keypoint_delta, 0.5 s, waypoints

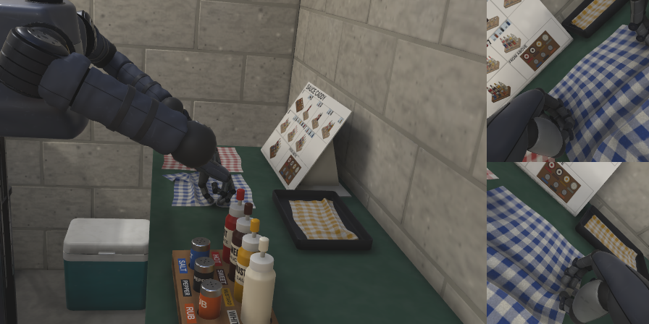R -29 592 1368, 2 100 1, 97 -2 24, 12, tips 16 39 119, 23 65 124, 6 66 122, -10 40 63, -21 40 56. L -73 593 1573, 2 100 0, -100 2 -3, 0, tips 17 -50 116, 21 -58 122, 4 -65 123, -13 -66 122, -28 -68 109. Base. Camera 605, 3 33 94, 100 -9 0

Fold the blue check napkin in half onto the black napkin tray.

R504503500471500493530499507t498479505i501512503m501506503r500500503l500500503 L504503501480500500517499502t498520509i500492504m500501503r500502500l501502500 B500500500
